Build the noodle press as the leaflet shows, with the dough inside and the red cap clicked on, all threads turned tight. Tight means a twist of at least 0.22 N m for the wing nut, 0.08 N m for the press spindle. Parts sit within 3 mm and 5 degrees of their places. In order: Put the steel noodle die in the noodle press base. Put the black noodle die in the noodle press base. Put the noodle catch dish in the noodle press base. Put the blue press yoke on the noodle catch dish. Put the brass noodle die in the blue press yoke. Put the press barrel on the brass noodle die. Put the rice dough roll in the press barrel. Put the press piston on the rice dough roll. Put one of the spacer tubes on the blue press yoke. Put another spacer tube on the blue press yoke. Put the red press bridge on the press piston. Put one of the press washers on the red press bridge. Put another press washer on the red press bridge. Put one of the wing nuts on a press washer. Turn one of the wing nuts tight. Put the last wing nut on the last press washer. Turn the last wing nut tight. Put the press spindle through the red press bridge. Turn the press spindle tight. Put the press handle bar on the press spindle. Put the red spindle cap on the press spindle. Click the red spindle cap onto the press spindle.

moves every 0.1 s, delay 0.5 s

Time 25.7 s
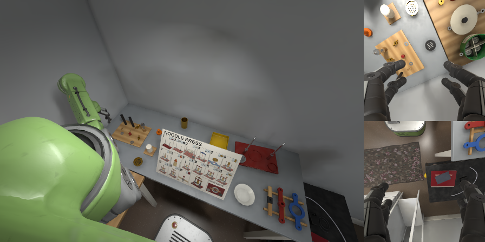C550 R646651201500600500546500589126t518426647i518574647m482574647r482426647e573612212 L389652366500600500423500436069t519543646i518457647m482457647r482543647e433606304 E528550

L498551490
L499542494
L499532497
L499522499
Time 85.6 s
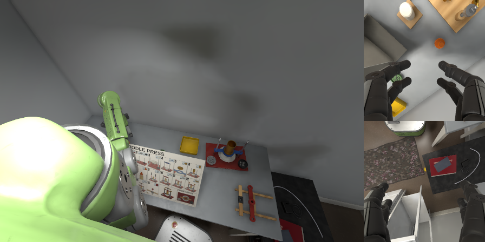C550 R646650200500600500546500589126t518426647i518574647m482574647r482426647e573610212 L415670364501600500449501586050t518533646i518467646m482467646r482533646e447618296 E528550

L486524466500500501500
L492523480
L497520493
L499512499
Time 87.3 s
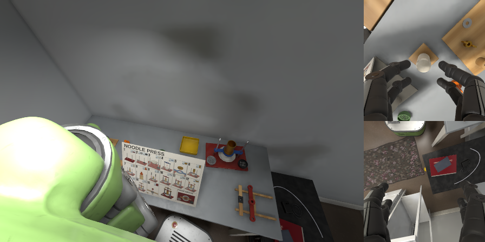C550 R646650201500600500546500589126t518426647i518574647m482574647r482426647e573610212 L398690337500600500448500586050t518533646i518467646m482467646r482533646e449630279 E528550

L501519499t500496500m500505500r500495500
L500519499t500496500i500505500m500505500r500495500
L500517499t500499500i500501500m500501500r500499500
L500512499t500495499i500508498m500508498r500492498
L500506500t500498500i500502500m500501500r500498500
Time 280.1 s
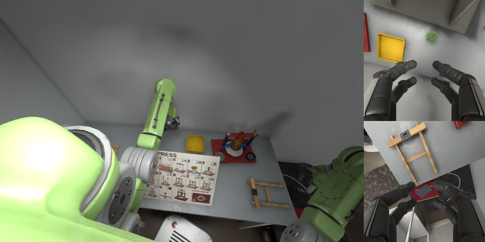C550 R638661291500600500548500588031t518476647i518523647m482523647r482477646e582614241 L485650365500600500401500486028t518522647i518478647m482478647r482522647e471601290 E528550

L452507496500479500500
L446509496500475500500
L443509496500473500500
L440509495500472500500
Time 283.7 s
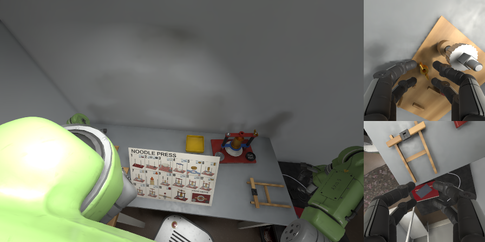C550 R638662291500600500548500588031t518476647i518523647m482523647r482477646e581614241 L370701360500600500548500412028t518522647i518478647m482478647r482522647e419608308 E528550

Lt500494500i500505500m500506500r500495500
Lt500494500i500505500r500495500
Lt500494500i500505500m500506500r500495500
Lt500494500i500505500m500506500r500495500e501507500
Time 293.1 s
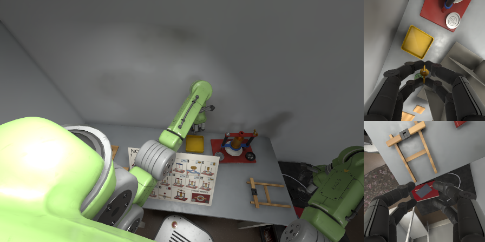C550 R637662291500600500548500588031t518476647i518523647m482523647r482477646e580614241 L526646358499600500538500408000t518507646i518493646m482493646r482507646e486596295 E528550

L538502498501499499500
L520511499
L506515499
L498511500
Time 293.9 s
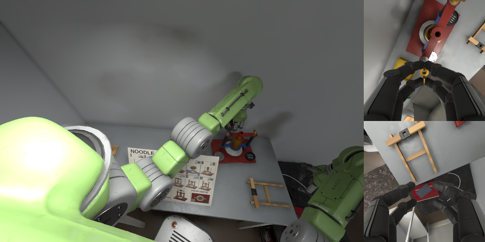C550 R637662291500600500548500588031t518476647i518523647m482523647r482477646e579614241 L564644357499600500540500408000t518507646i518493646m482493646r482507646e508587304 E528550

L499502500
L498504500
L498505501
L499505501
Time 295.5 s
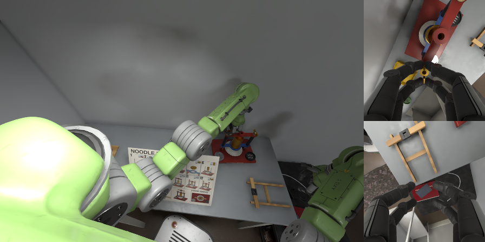C550 R637662291500600500548500588031t518476647i518523647m482523647r482477646e580614241 L565650357500600500540500408000t518507646i518493646m482493646r482507646e508589304 E528550

hold
L498497499
hold
hold
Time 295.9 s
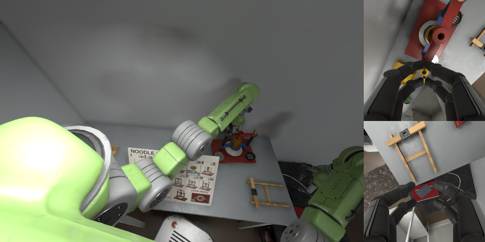C550 R637662291500600500548500588031t518476647i518523647m482523647r482477646e580614241 L565649357500600500540500408000t518507646i518493646m482493646r482507646e508589304 E528550

hold
hold
hold
L497500500
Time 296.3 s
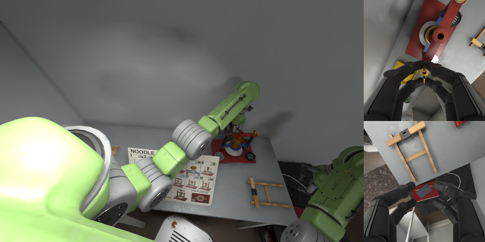C550 R637662291500600500548500588031t518476647i518523647m482523647r482477646e580614241 L565648357500600500540500408000t518507646i518493646m482493646r482507646e508589304 E528550

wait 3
L499500499
L499502499
L500504498
L500505498i500526484r500478488
L499505499
L498505499
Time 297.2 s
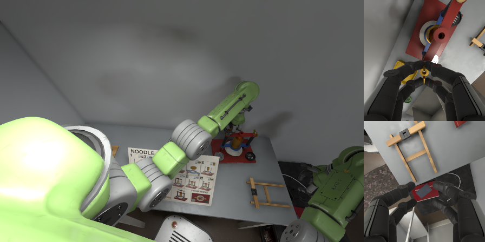C550 R637662291500600500548500588031t518476647i518523647m482523647r482477646e580614241 L564648358500600500540500408000t518507646i518493646m482493646r482507646e508589304 E528550

L498505499
L498505499
L499502500
L499500500
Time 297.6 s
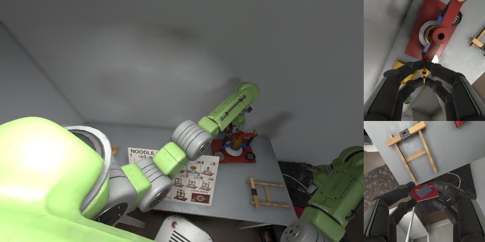C550 R637662291500600500548500588031t518476647i518523647m482523647r482477646e580614241 L565650357500600500540500408000t518507646i518493646m482493646r482507646e508590304 E528550

L499499500
hold
hold
hold
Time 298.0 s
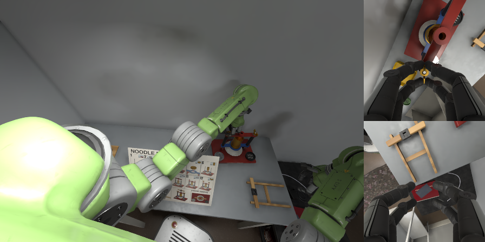C550 R637662291500600500548500588031t518476647i518523647m482523647r482477646e580614241 L565652357500600500540500408000t518507646i518493646m482493646r482507646e508591304 E528550

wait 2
L499499500500524500500
L499499500500548500500
L498499500500560500500
L498500500500560499500
L498500500500561500500
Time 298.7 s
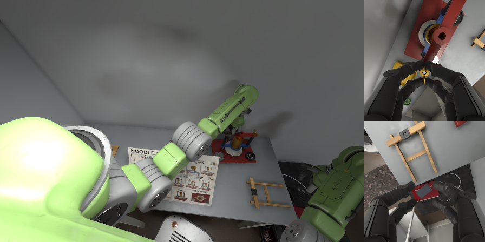C550 R637662291500600500548500588031t518476647i518523647m482523647r482477646e580614241 L565652357500600500540500408000t518507646i518493646m482493646r482507646e509591304 E528550

L498499500500561500500
L498499500500561500500
L498499500500560500500
L498499500501560500500
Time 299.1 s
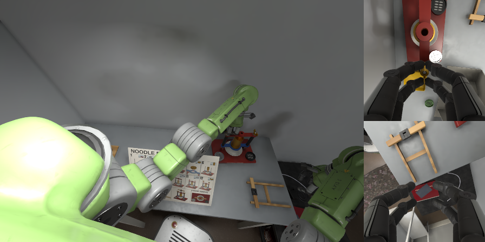C550 R637662291500600500548500588031t518476647i518523647m482523647r482477646e580614241 L565652357500600500476500403000t518507646i518493646m482493646r482508646e508594304 E528550

L498499500501560500500
L498499500500560500500
L498499501500560500500
L498499501500559500500
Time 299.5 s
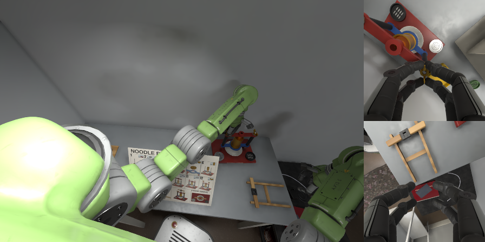C550 R637662291500600500548500588031t518476647i518523647m482523647r482477646e580614241 L565652357500600500410500456000t518507646i518493646m482494646r482508646e509597304 E528550

L498499501500560500500
L498500501500560500500
L498500501501560500500
L499499501501560500500
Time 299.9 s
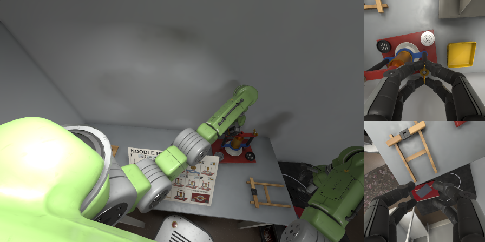C550 R637662291500600500548500588031t518476647i518523647m482523647r482477646e580614241 L565652357500600500408500539000t518507646i518493646m482493646r482507646e509601305 E528550

L499499501500560500500
L499500501500559500500
L499499501500560499500
L499499500500560499500
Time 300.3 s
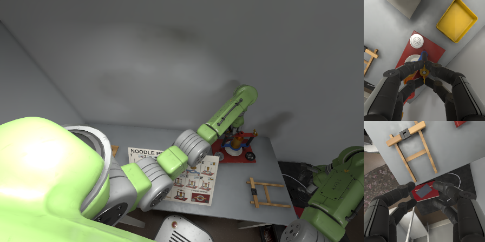C550 R637662291500600500548500588031t518476647i518523647m482523647r482477646e580614241 L565652357500600500470500595000t518506646i518493646m482493646r482507646e509604305 E528550

L499499500501556500500
L499499500501536500500
hold
hold
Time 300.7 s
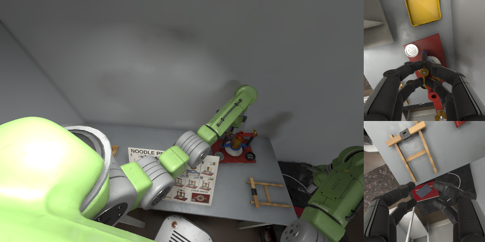C550 R637662291500600500548500588031t518476647i518523647m482523647r482477646e580614241 L565652358500600500553500585000t518506646i518493646m482493646r482507646e510606306 E528550

hold
L498498500t500491496i500514493m500512494r500488494
L498497500500498500500t501500500i500501500m500501500r500499500
L498493500500495500500t500501500i500499500m500499500r500501500
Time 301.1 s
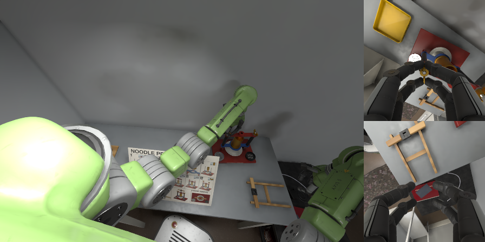C550 R637662291500600500548500588031t518476647i518523647m482523647r482477646e580614241 L565652357500600500593500536000t518506646i518493646m482493646r482507646e510608306 E528550

L498490500500489500500t500501500i500499500m500499500r500501500
L498489500500471500500t500501499i500498499m500499499r500502499
L498491499500453500500t500501499m500500499r500502500
L498494498500443500500i500498500m500499499r500502500
L499497498500440500500t500502500m500498500
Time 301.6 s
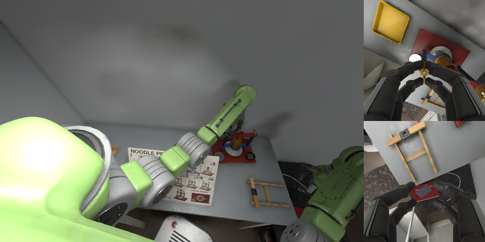C550 R637662291500600500548500588031t518476647i518523647m482523647r482477646e580614241 L564652357500600500592500538002t518509647i518491647m482491647r482509647e510607305 E528550

L499499499500439500500r500501500
L498500500500439500500i500499501
L498499500500439499500r500501500
L498499499500440499500i500499500e499493501
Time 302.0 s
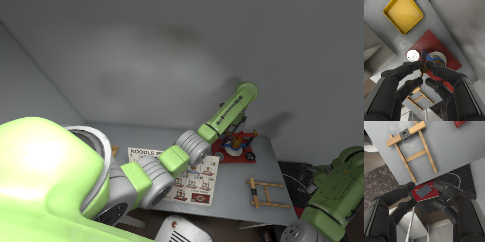C550 R637662291500600500548500588031t518476647i518523647m482523647r482477646e580614241 L564648357500600500556500583004t518510646i518490646m482490646r482510646e510603305 E528550

L498499499500440500500t500501501
L498500499499440500500
L499499499500440499500
L499500499500440500500
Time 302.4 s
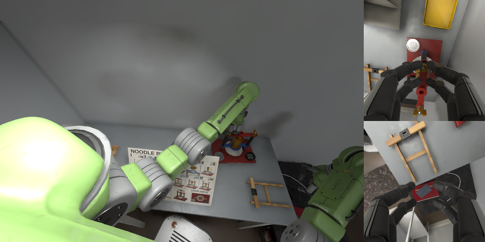C550 R637662291500600500548500588031t518476647i518523647m482523647r482477646e580614241 L564648357500600500472500596007t518511646i518488647m482489646r482511646e509599305 E528550

L499501499500441500500
L499504500500447499500
L498509500500466499500
L498511499500491500500
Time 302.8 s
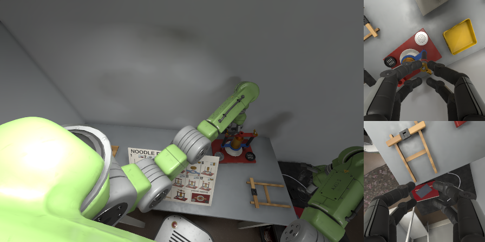C550 R637662291500600500548500588031t518476647i518523647m482523647r482477646e580614241 L564648357500600500409500541008t518512647i518488646m482489646r482512646e508596304 E528550

L498507499500521500500
L499502499500545500500
L498500499500556500500
L498500499500558500500i500501500r500499500
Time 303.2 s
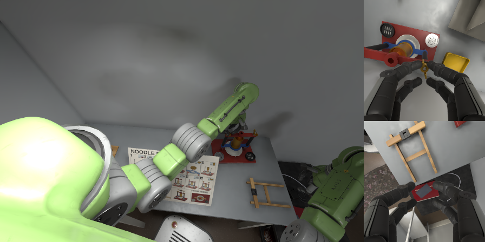C550 R637662291500600500548500588031t518476647i518523647m482523647r482477646e580614241 L565651357500600500404500472008t518512647i518488646m482489646r482512646e508593304 E528550

L498500499500558500500
L498499500500558500500i500502500
L498499500500558500500
L498499499500558500500i500504499r500498500
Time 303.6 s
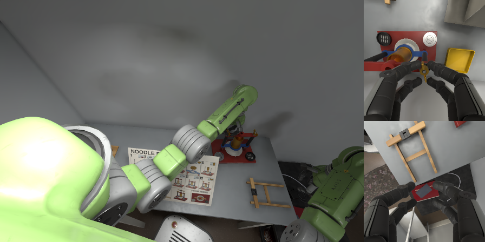C550 R637662291500600500548500588031t518476647i518523647m482523647r482477646e580614241 L565653357500600500402500521010t518512647i518487647m482489646r482513646e508596304 E528550

L498500499501558500500
L498500499501558499500
L498499499500558500500i500504499
L498499500500558500500i500504499
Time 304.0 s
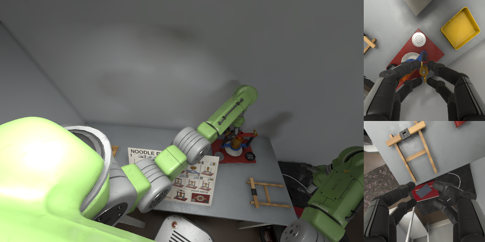C550 R637662291500600500548500588031t518476647i518523647m482523647r482477646e580614241 L564653357500600500451500587011t518512647i518486647m482489646r482513647e509599305 E528550

L499499500500558500500
L498499500500558500500r500498499
L499499499500558500500i500504498
L498499499500552499500
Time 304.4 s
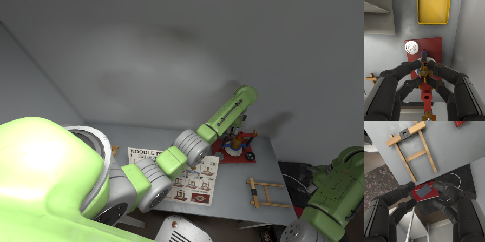C550 R637662291500600500548500588031t518476647i518523647m482523647r482477646e580614241 L564653357500600500531500595009t518512647i518487647m482489646r482512647e509603305 E528550

L498494499500525499500
L498490499500493500500i500502499
L499488499500466500500
L499491499500451500500i500499500
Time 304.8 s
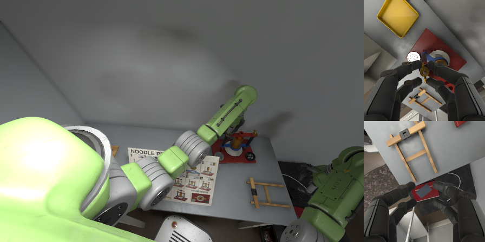C550 R637662291500600500548500588031t518476647i518523647m482523647r482477646e580614241 L564653357500600500592501540008t518512647i518488647m482489646r482512647e509605305 E528550

L498494499500446500500i500498501r500501500
L498498499500447500500
L498499500500448500500
L499499500500448500500
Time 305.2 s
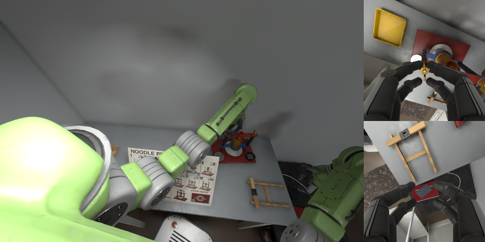C550 R637662291500600500548500588031t518476647i518523647m482523647r482477646e580614241 L564650357500600500592500539006t518512647i518490646m482489646r482511646e509604305 E528550

L499499499500449500500i500499500
L498499499500449500500
L498499499500448500500
L499499499500448499500
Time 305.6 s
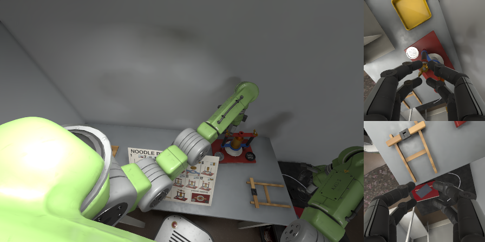C550 R637662291500600500548500588031t518476647i518523647m482523647r482477646e580614241 L564649357500600500539500592008t518512647i518489646m482489646r482512646e509600305 E528550

L499499499500449499500
L498499500499449500500
L498499500499449500500
L498500500500448500500
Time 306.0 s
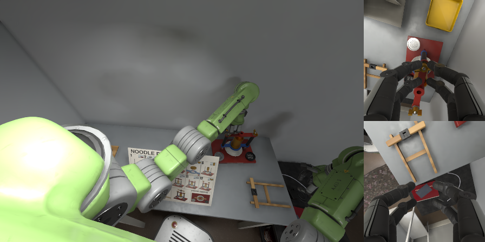C550 R637662291500600500548500588031t518476647i518523647m482523647r482477646e580614241 L564648357500600500466500594008t518512647i518488646m482489646r482512646e509596304 E528550

L498502499500447500500
L498504499500449500500
L499508499500467500500
L499511499500491500500
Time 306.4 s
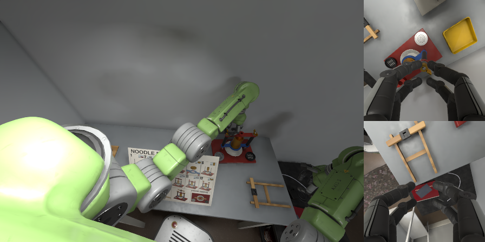C550 R637662291500600500548500588031t518476647i518523647m482523647r482477646e580614241 L564648357500600500412500547009t518512647i518488646m482489646r482512646e508591304 E528550

L498508499500520499500
L498503499500543499500
L498500499501554500500
L498499499501556500500i500502500r500499500
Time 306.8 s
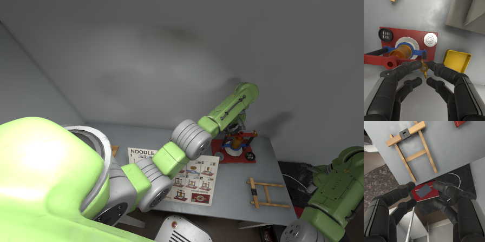C550 R637662291500600500548500588031t518476647i518523647m482523647r482477646e580614241 L564651357500600500402500483009t518512647i518488646m482489646r482512646e508588304 E528550

L498500499500556500500
L498500500500556500500
L498499500500556500500i500503499
L498499500500556500500i500504499r500498500
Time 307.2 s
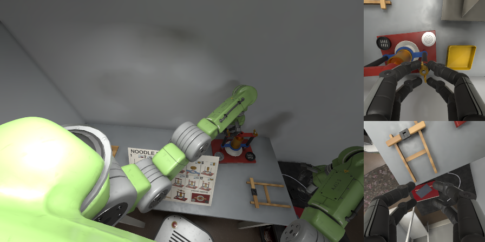C550 R637662291500600500548500588031t518476647i518523647m482523647r482477646e580614241 L564653357500600500405500531010t518512647i518486647m482489646r482513647e508592304 E528550

L498499500501556500500
L498499499501556500500r500499500
L498500499500556500500i500505499
L499499499500556500500i500504498
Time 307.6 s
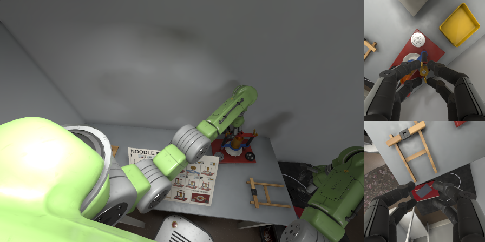C550 R637662291500600500548500588031t518476647i518523647m482523647r482477646e580614241 L564653357500600500456500590011t518512647i518486647m482489646r482513647e508596304 E528550

L499499500500556500500i500504498
L499499500500556500500
L498499500500556499500
L498499499500552499500r500499499
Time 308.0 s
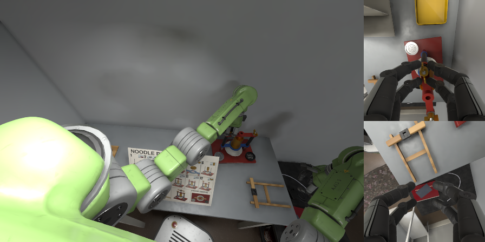C550 R637662291500600500548500588031t518476647i518523647m482523647r482477646e580614241 L564653357500600500535500594009t518512647i518487647m482489646r482512647e508599304 E528550

L498499499500534500500
hold
L499499499
Le503517502
